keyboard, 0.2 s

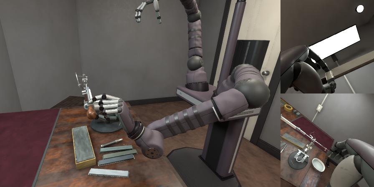R 52 -110 988, 0 100 0, -94 0 -33, 114, tips 15 -24 137, 21 109 141, 4 109 141, -13 110 136, -28 111 118. L -152 219 454, -99 -9 -5, -9 99 -5, 7, tips 16 -28 139, 15 -62 140, 7 -38 66, -9 -36 58, -23 -35 52. Camera 500, 1 33 94, 100 -4 0

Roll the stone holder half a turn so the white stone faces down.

L> f1 k2 j4 x7
